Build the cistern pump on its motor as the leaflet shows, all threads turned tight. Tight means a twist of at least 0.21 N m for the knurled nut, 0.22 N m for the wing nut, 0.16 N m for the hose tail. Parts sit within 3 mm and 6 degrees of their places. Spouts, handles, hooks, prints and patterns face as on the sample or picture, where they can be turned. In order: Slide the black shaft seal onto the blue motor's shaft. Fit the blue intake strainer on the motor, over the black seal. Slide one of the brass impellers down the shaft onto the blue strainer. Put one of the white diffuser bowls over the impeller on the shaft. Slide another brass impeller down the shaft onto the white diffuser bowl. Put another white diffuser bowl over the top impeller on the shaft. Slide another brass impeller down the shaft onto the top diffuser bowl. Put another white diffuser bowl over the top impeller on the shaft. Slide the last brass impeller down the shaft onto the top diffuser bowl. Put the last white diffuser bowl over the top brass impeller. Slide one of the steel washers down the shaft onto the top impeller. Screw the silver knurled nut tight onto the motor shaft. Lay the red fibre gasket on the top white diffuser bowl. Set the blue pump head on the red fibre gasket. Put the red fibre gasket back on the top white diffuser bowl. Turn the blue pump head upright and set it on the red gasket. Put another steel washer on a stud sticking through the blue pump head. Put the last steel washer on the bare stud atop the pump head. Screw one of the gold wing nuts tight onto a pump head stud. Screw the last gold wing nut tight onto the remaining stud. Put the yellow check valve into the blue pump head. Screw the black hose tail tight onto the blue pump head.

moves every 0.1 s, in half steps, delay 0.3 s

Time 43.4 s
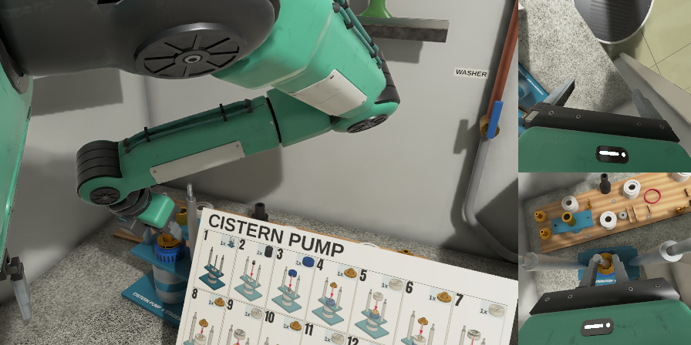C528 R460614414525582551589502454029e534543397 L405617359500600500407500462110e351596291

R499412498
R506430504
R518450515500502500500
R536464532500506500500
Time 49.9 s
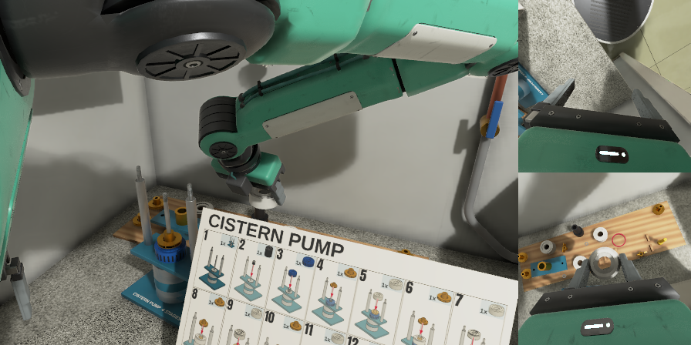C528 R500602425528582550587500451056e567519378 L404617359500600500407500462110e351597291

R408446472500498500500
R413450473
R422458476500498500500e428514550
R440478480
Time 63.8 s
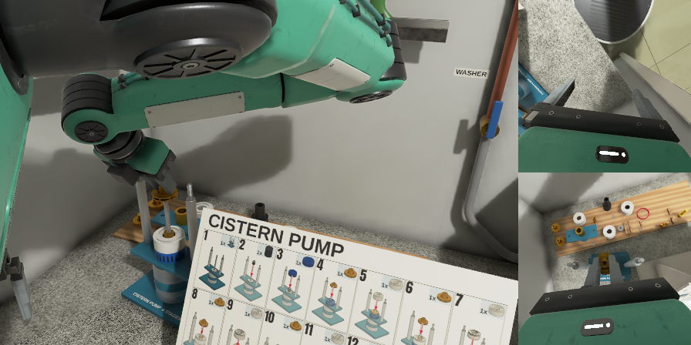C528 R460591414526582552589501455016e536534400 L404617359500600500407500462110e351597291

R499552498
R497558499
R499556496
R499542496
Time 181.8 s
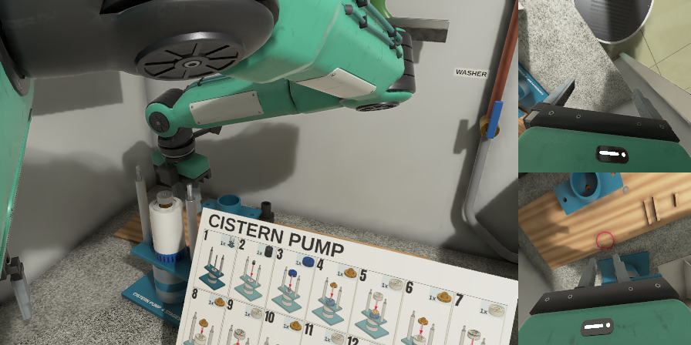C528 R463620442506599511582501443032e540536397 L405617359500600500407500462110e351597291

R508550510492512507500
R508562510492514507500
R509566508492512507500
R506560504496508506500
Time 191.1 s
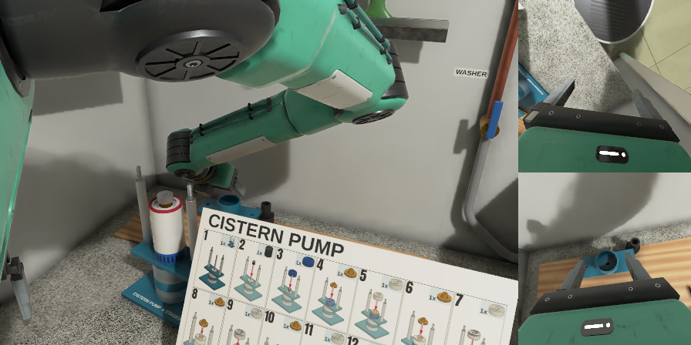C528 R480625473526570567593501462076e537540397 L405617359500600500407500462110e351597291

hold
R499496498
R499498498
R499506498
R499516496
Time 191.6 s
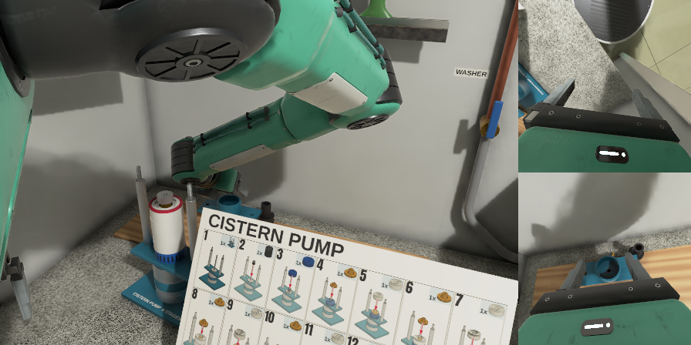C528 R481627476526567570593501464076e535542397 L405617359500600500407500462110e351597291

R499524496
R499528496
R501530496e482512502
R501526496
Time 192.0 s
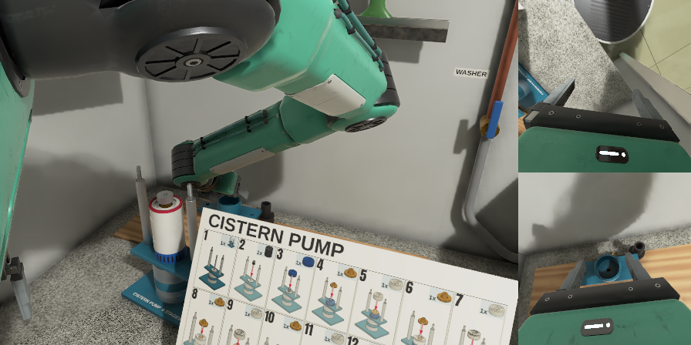C528 R481630476526567570593501464076e534543397 L405617359500600500407500462110e351597291

R499518498
R499514496
hold
hold
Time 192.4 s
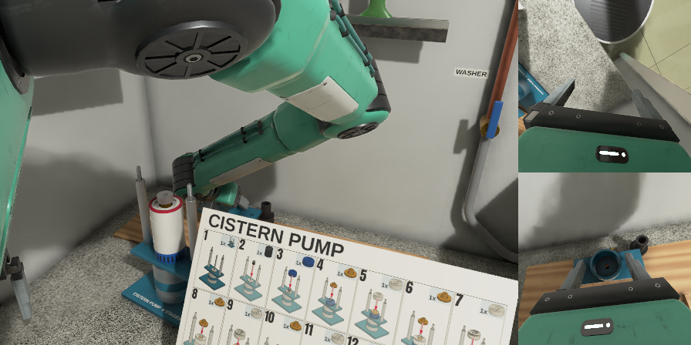C528 R481636476526567570593501464076e531546397 L405617359500600500407500462110e351596291

R499498498502500499460
R499498498502500499460
R499498498500500500460
R499496498500500500460
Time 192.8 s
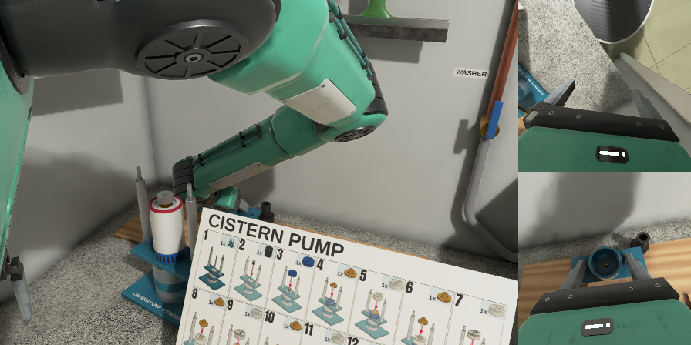C528 R481638476526567570593502464076e531547396 L405617359500600500407500462110e351596291

R499496498500500500490
R499496498500500500490
R499496498500500500490
hold
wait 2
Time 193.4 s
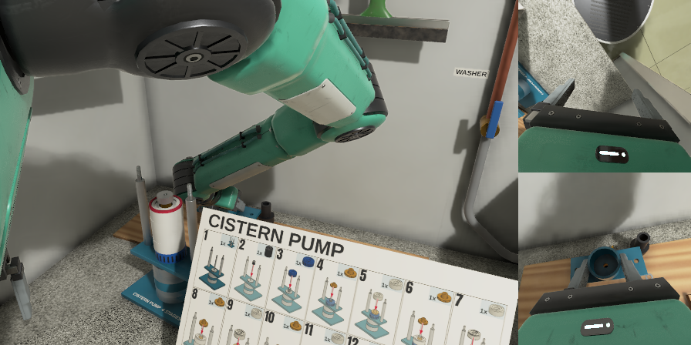C528 R481638476526567570593502464057e530547396 L405617359500600500407500462110e351596291

hold
R494490496
R491482492
R489470491
R490462491
R494446487
R497440484498504501500
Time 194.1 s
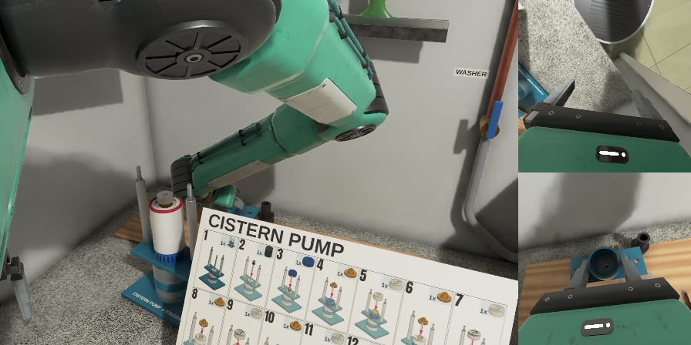C528 R480636476526567570593502464057e531547397 L405617360500600500407500462110e351596291

R510450480491510503500
R524466477484516508500
R536484475479522512500
R540498474477524512500
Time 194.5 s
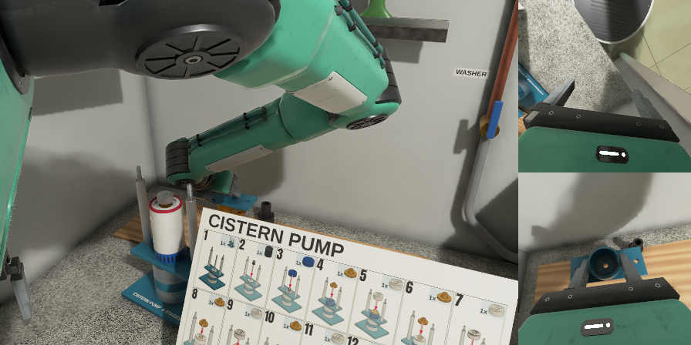C528 R479626473527568568592501462057e535542397 L405617359500600500407500462110e351596291

R542502473477526514500
R539502472476526517500
R539502472476526517500
R538502474479524518500
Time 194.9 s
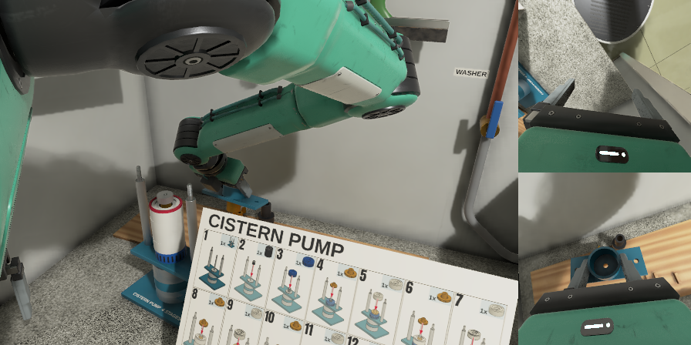C528 R487624468530580551585501447057e540538395 L405617359500600500407500462110e351596291

R538502474479524518500
R536500475479524520500
R534500476480524522500e525484487
R533500474481524524500e525484487
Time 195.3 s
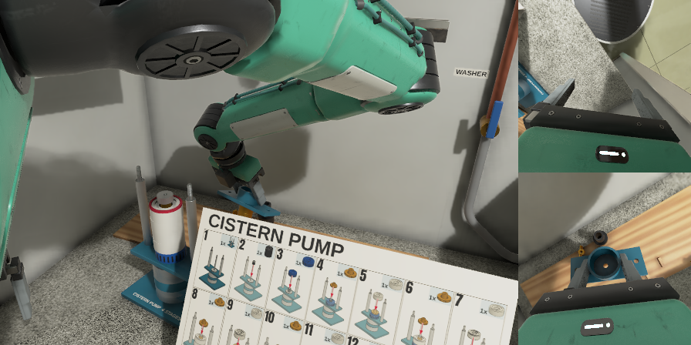C528 R496625463527591531574501432057e546536393 L405617359500600500407500462110e351596291

R534500476482524523500
R534498476482524523500
R532498476485524524500
R533498478486524526500
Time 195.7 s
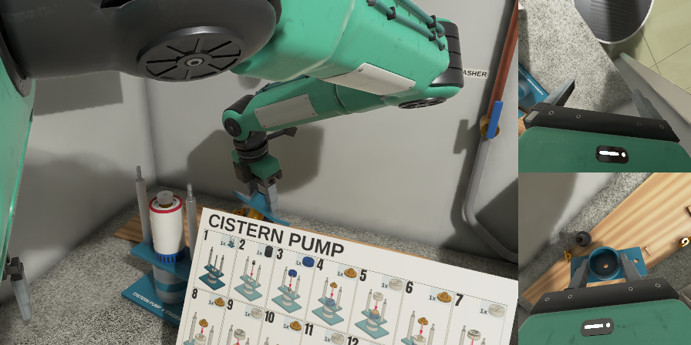C528 R503626458515598513560501420057e551533390 L405617359500600500407500462110e351597291

R530498477488524527500
R531498479488524527500
R533498478488524527500
R531496481490524527500
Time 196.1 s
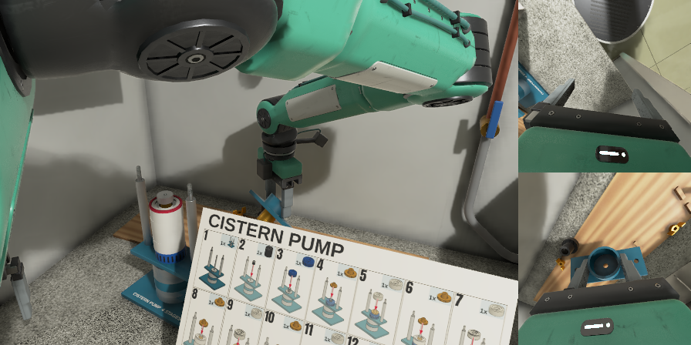C528 R510627454498600500545501411057e557530385 L405617359500600500407500462110e351597291

R531496481493524528500
R531496481493524528500
R533496480495526527500
R532494483497526528500
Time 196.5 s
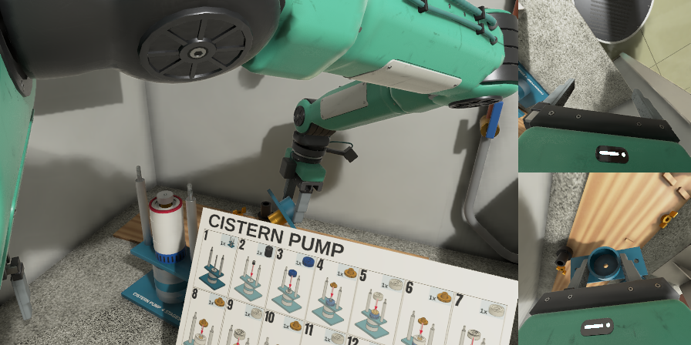C528 R517628450477597494528501404057e563529379 L405617359500600500407500462110e351597291

R534494482498524530500
R534496482498524530500
R534500482499526528500
R533506485501524527500
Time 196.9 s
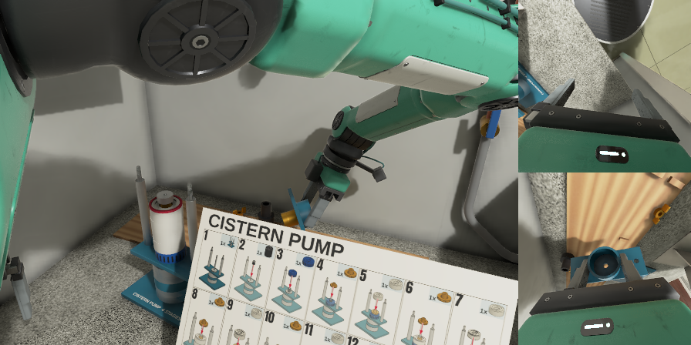C528 R525627446453588497507501400057e569527372 L405617359500600500407500462110e351597291

R529520486502522525500
R524536490503518520500
R514548491501510510500
R504552494501504504500
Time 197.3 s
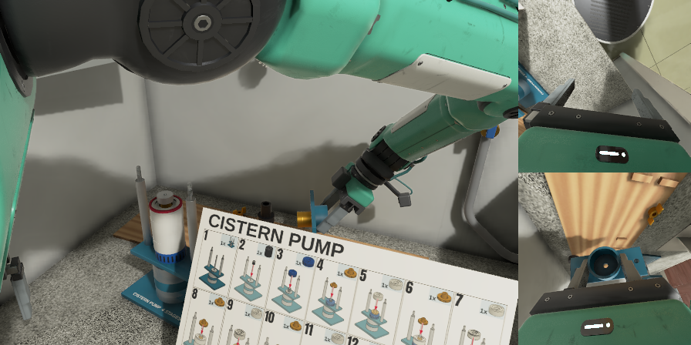C528 R532629444439579505491500400057e572527368 L405617359500600500407500462110e351597291

R499544496
R499534496
R501522496e484534497
R501512496e488528496
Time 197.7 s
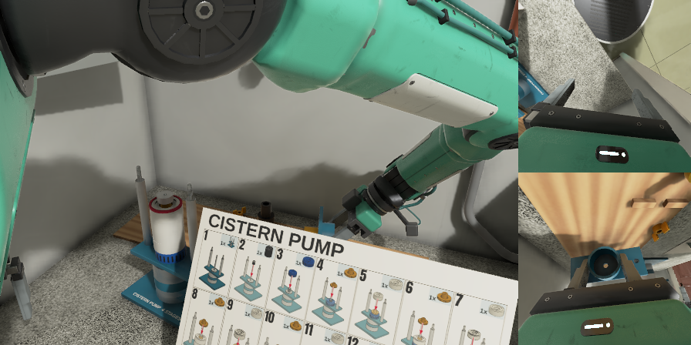C528 R534640443434574510485500401057e569536366 L405617360500600500407500462110e351597291

R501502496e493516498
hold
hold
R497500497500500500517
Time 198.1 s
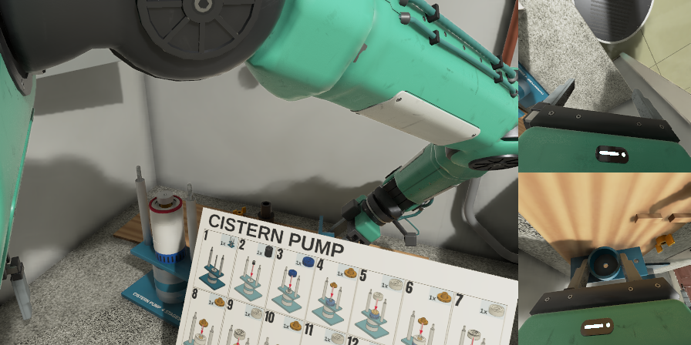C528 R534645443434574510485500401057e566542366 L405617359500600500407500462110e351597291

hold
hold
hold
R499494498
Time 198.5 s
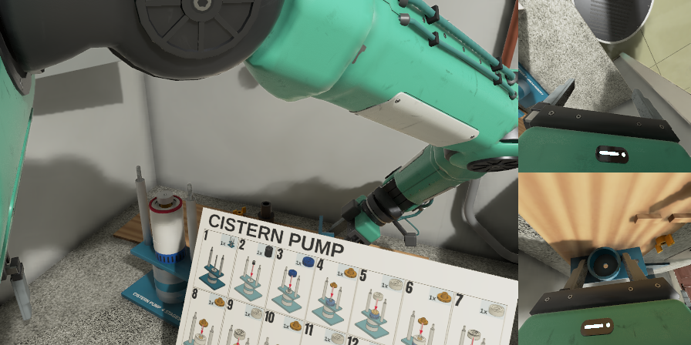C528 R534645443434574510485500401074e566543366 L405617359500600500407500462110e351596291

R499484498
R499470498
R499452498501500496500
R496440499499500490500
R494452500497500480500
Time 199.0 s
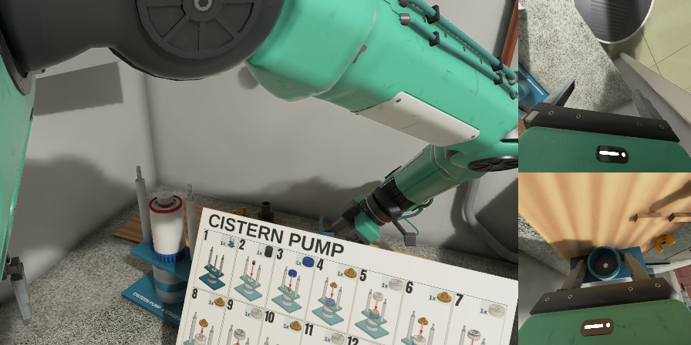C528 R534644443434574510485500401074e567542366 L405617359500600500407500462110e351597291

R494474500496498470500
R494488500494498464500
R494492500493500462500
R494492500493500460500
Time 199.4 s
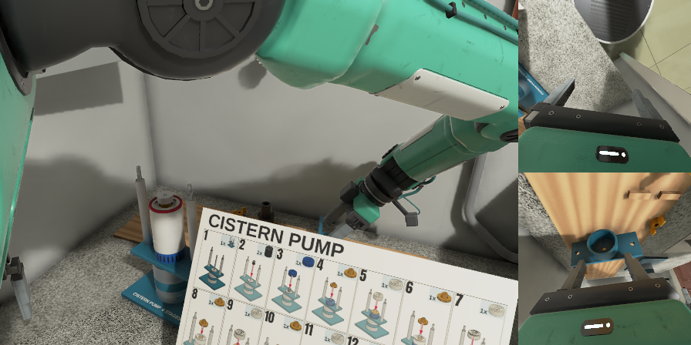C528 R534634443440579510484500401074e572532365 L405617359500600500407500462110e351596291

R495492498495500460500
R495492498495500461500
R497492499495500461500
R496494499493500462500
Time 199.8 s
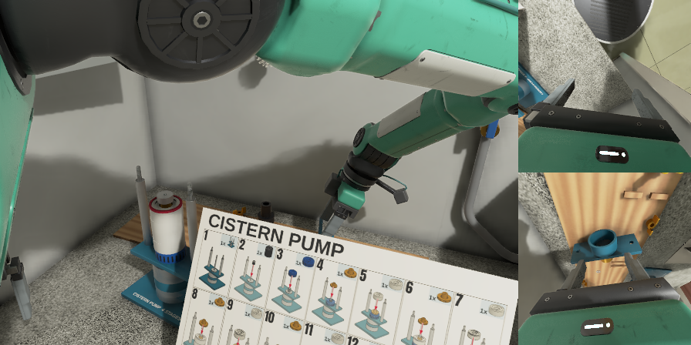C528 R533633443463593505485500401074e572525368 L404617359500600500407500462110e351596291

R496496499493502462500
R497496497493502460500
R495496498495500460500
R496498499495500461500
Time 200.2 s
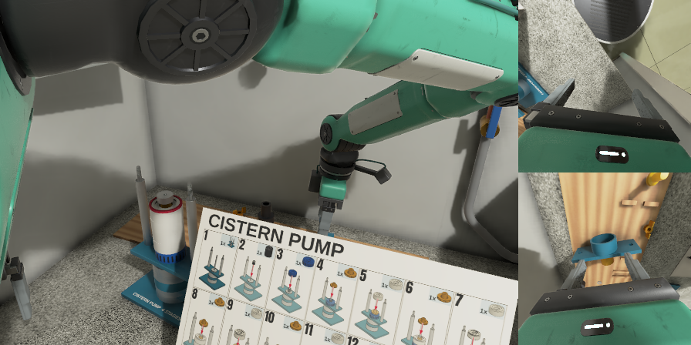C528 R532632443494600501485500401074e569526372 L405617359500600500407500462110e351596291

R495498498495500461500
R495498498493500462500e458526538
R493500498493500462500
R493502498493500462500
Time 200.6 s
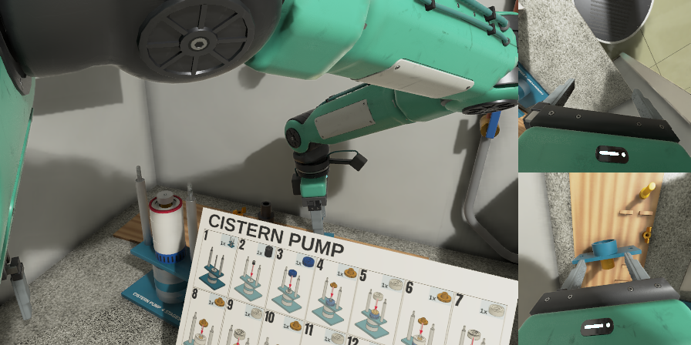C528 R531632443519598498484501401074e565530377 L405617359500600500407500462110e351597291

R494504496493500460500
R495502498495500460500
R492502496495500461478
R492502496493500462500
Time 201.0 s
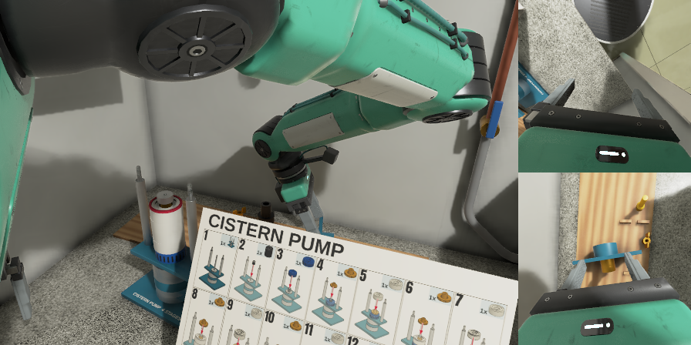C528 R530632444545589494485501401074e556536384 L404617359500600500407500462110e351596291

R491502499493500462500
R491500499495498468500
R492500496498498475500
R499498496499500485500
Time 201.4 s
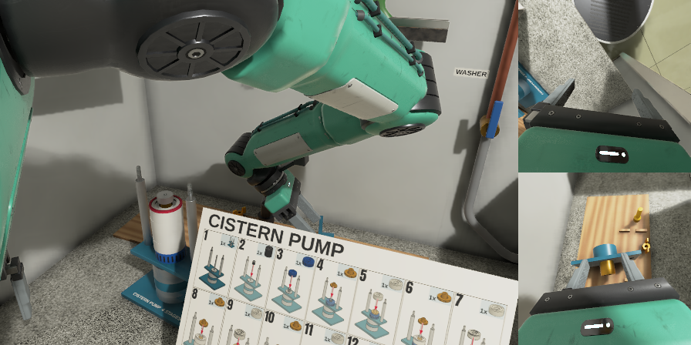C528 R529633444569572490485501401052e544543390 L405617359500600500407500462110e351596291

hold
hold
hold
hold
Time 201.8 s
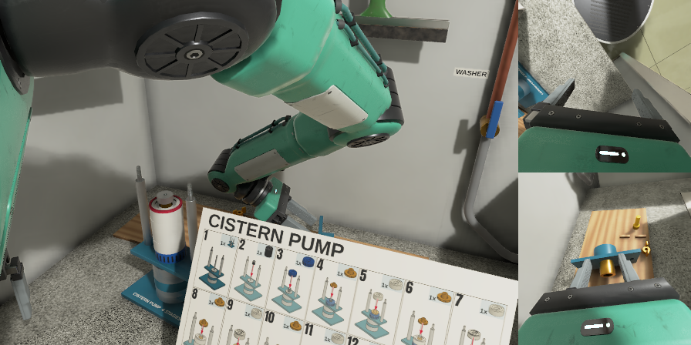C528 R528634444581558489485502401052e535548393 L404617359500600500407500462110e351597291

hold
R499506498
R499516498
R499524496
R499528496
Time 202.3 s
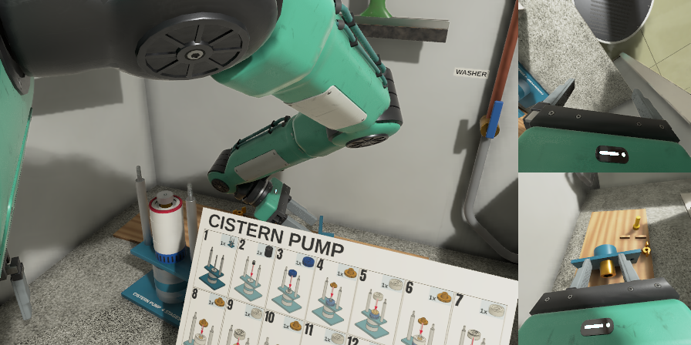C528 R528634444581558489485502401052e535548393 L405617359500600500407500462110e351597291

R497530497
R499528498500500500500
R499520498
R499512498
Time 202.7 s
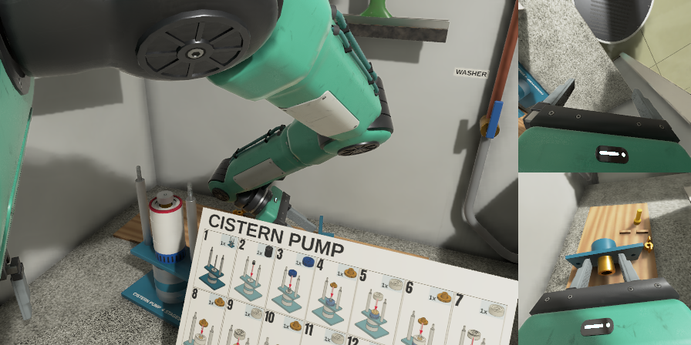C528 R528640444581558489485502401052e532551393 L405617359500600500407500462110e351597291

R499504496
R499500496
hold
R499498498500500500460
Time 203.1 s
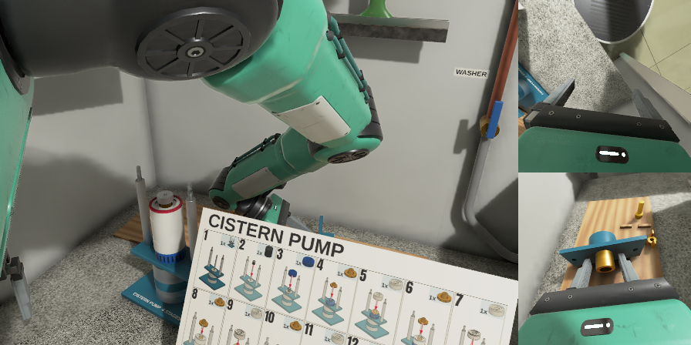C528 R528644444581558489485501401052e529554393 L404617359500600500407500462110e351596291

R499498498500500500460
R499496498500500500460
R499496498500500500467
R499494498
R499484498
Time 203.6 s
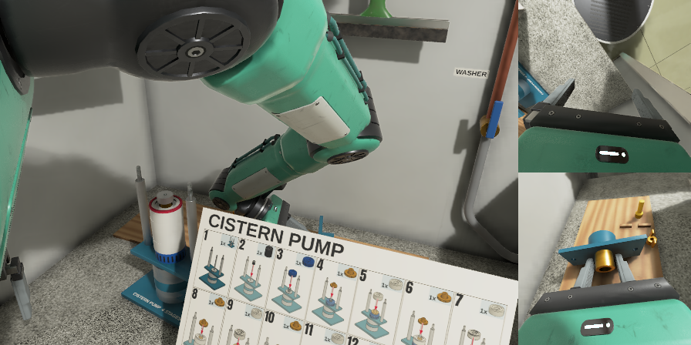C528 R528644444581558489485501401033e529554393 L405617359500600500407500462110e351597291

R499470498
R499452498501500502500
R499440498502498506500e539462503
R500450500504496518500e550456498
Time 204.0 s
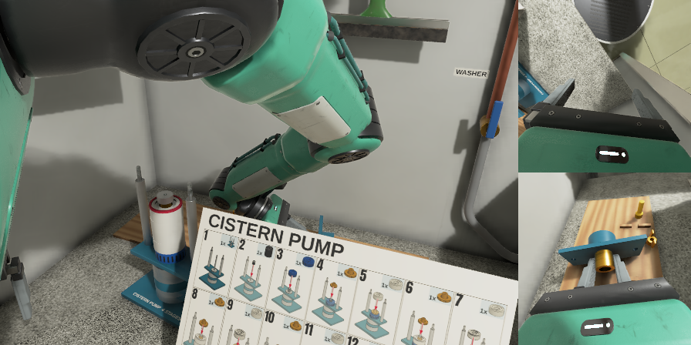C528 R528643444581558489485501401033e530553393 L405617360500600500407500462110e351597291

R502468499503496528500
R502484499503496535500
R499492498504494537500
R499496498504494537500
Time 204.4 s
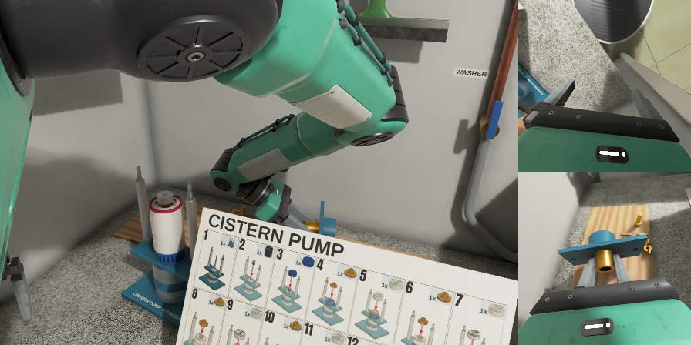C528 R528634444577564491487502401033e539546392 L405617359500600500407500462110e351597291

R499498498503494535500
R499498498503494535500
R499496498504494537500
R499496496502494537500
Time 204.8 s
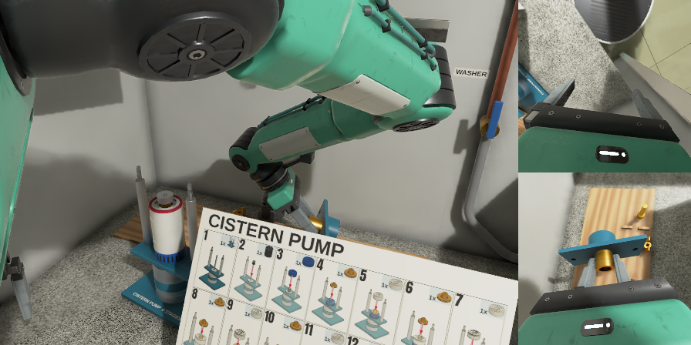C528 R529632444557582495491501400033e551539387 L405617359500600500407500462110e351597291

R499494496502494535500
R499494496502494535500
R497494497502494537500
R499494496502494537500
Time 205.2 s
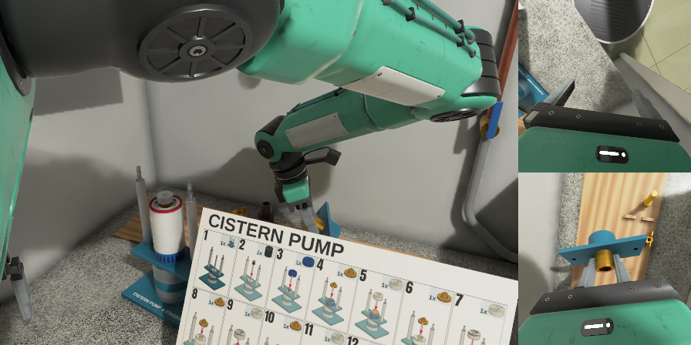C528 R529633444533594499495501400033e560533381 L405617359500600500407500462110e351597291

R499492496500494536500
R499490496500494536500
R498492494500494536500
R499490496500494536500
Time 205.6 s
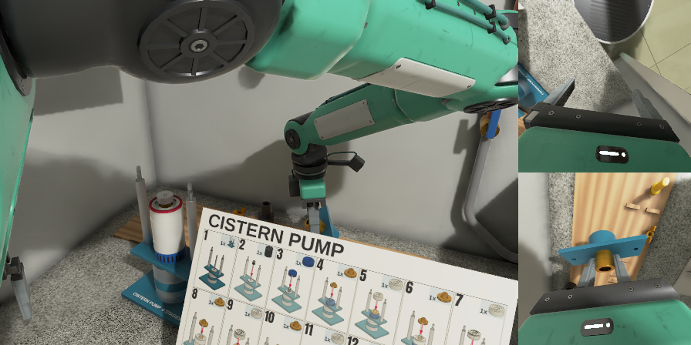C528 R528632444507600501500501400033e566528375 L405617359500600500407500462110e351597291

R498490494500494536500
R498490494498494537500
R498490494498494537500
R498492494498494537500
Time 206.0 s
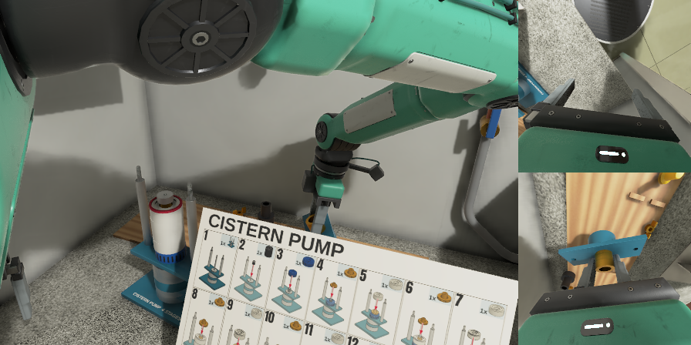C528 R528631443480598499504500400033e570526371 L405617359500600500407500462110e351597291

R498498494498494532500
R498514494498496526500e484532508
R498530494499498517500
R499532496
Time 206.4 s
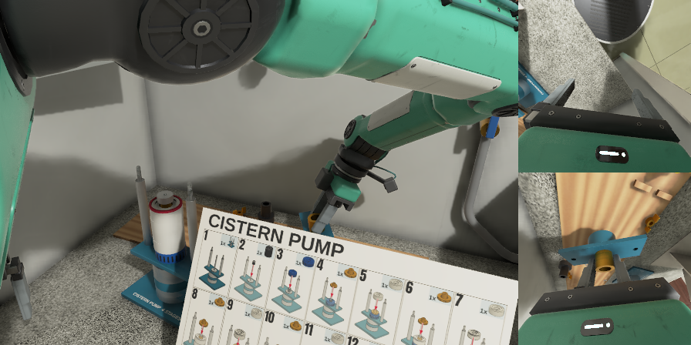C528 R528630443454589496508500400033e570528369 L405617359500600500407500462110e351597291

R501528496
R499518496500500500500
R499510496
R499502496
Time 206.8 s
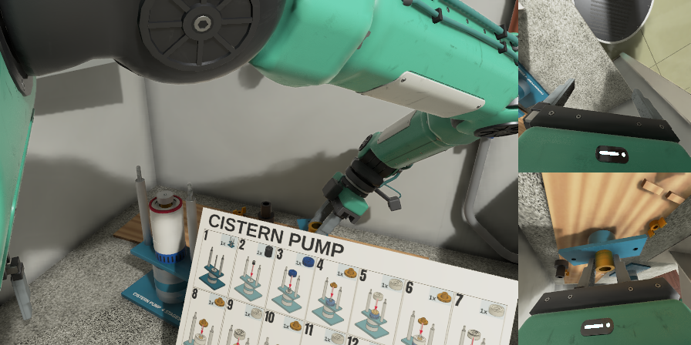C528 R528636442443582494510500401033e567535370 L405617360500600500407500462110e351597291

hold
hold
R499500496500500500516
hold
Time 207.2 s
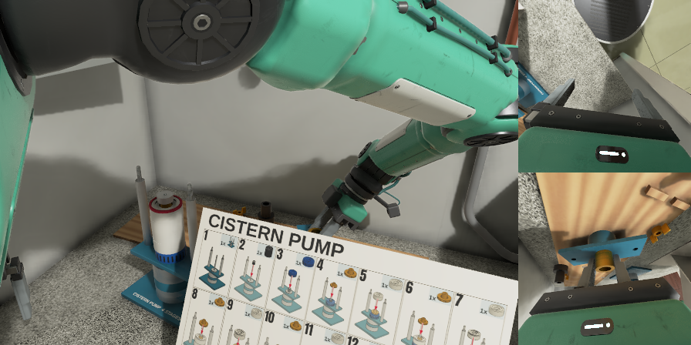C528 R528639442443582494510500401033e566537371 L404617359500600500407500462110e351597291

hold
hold
R499496498501498496500
R499496498502498487500
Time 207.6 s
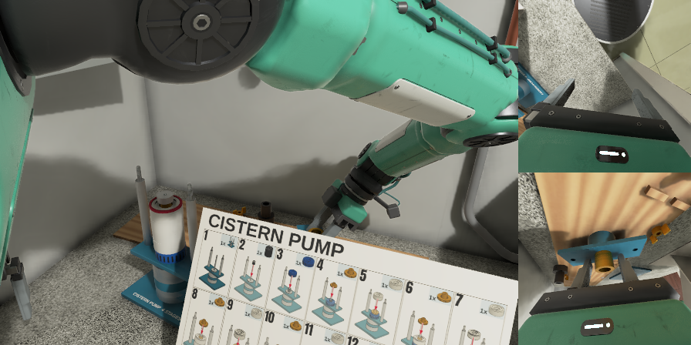C528 R528639442443582494510500401049e566538371 L405617359500600500407500462110e351597291

R501496497502496476500
R501496497504494469500
R501496497505492465500
R501496497507492464500
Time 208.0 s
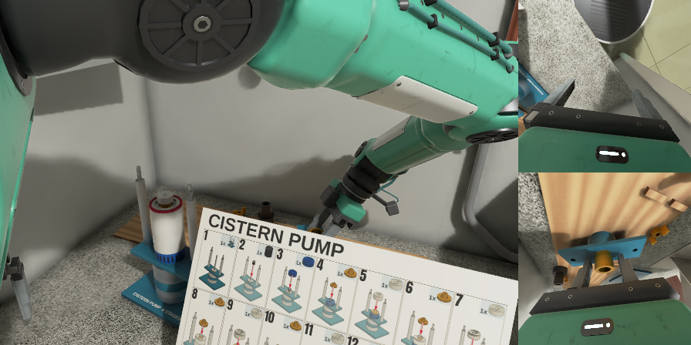C528 R528639442448585494511500401049e566536371 L405617359500600500407500462110e351597291

R503496497507494464500
R503494497507494464500
R504494499507492464500
R504494499507492464500
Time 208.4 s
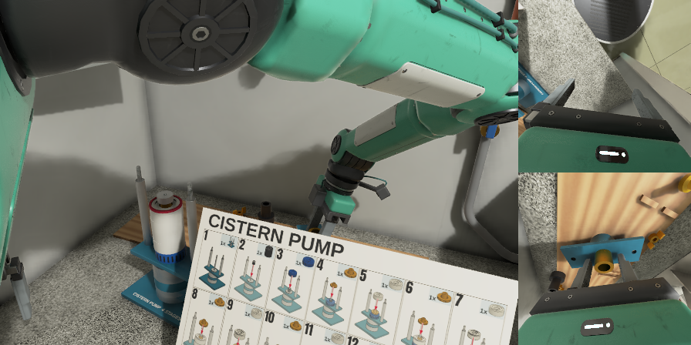C528 R528639442471596496517501401049e567531372 L404617359500600500407500462110e351597291

R502492499507494464500
R503492497507494464500
R504492499509494465500e487502517
R504492499509492465500
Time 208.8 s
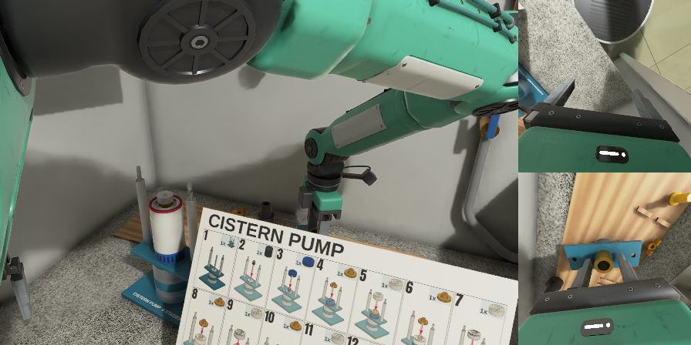C528 R529638442501600500522500403049e566529375 L405617359500600500407500462110e351597291

R502490499509492465500
R501490497511494464500
R502490499510494467500
R500490500508494474500
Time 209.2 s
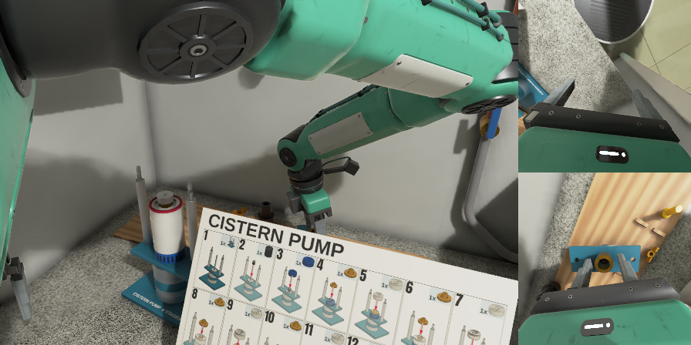C528 R530637442523597507527500404049e564529377 L405617359500600500407500462110e351597291

R500492500507496483500
hold
hold
hold
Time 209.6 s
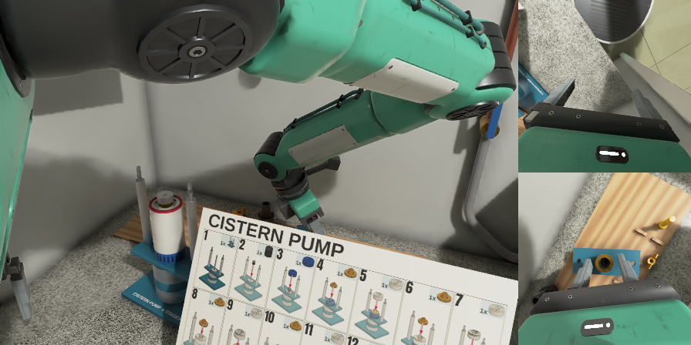C528 R530636443542589515531501405049e561532380 L404617359500600500407500462110e351597291

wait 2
R499498496
hold
R499498496499500498500
hold
R497498499500500500500
R499498498
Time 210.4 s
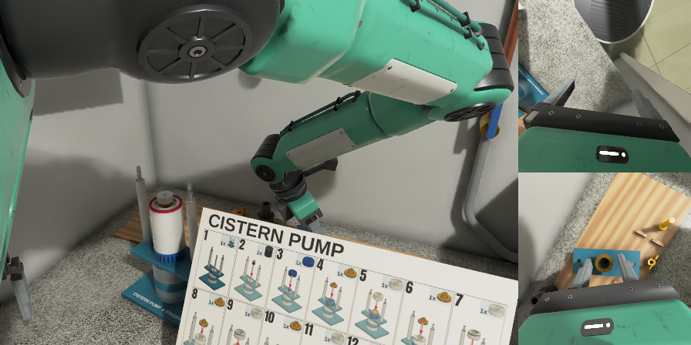C528 R531636442544589516531501405049e561533380 L405617359500600500407500462110e351597291

R499504498
R497510499
R497512499
R499510498
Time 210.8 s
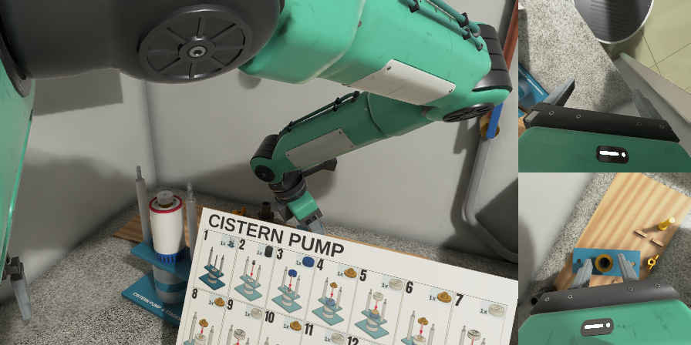C528 R530636442544589515531501405049e560533380 L405617359500600500407500462110e351597291

hold
R499500498
R499498498500500500460
R499498498500500500460
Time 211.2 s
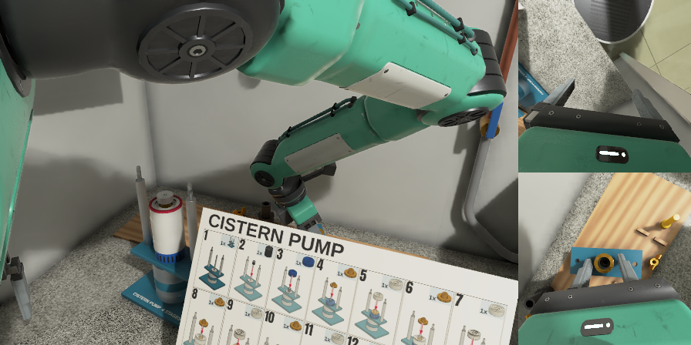C528 R530639443544589515531501405049e559535381 L404617359500600500407500462110e351597291

R499496498500500500460
R499496498500500500490
R499494498502500499490
R499484498502500499490
